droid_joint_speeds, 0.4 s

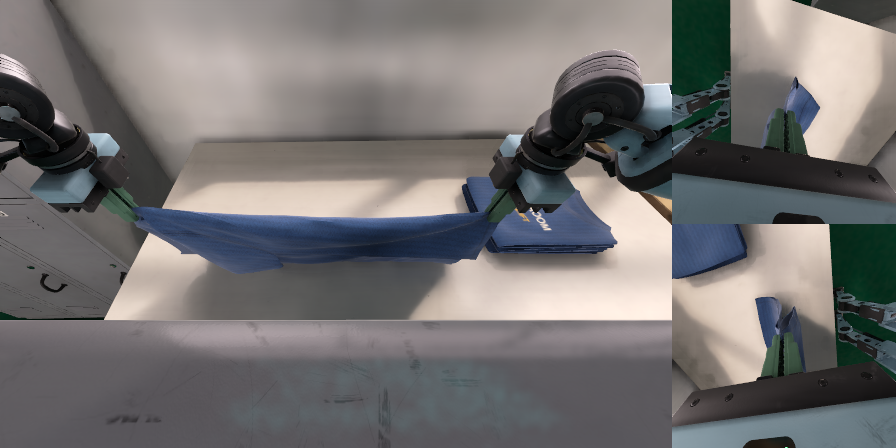R joints 93 60 -76 121 -91 97 151, 384 -276 1089, 7 0 -100, -100 1 -7, 4. L joints 95 72 -79 119 -90 95 -43, 383 355 1092, 7 0 -100, 100 0 7, 4. Torso joints 515. Base. Head 0 52. Camera 91 0 1432, 62 0 -79, 0 -100 0

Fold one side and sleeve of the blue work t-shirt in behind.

[0.30, -0.11, 0.12, -0.22, 0.36, 0.31, -0.04, 0.98, 0.24, -0.14, 0.18, -0.21, 0.28, 0.41, -0.03, 1.00, -0.001, 0.000, 0.000, 0.000, 0.00, 0.00]
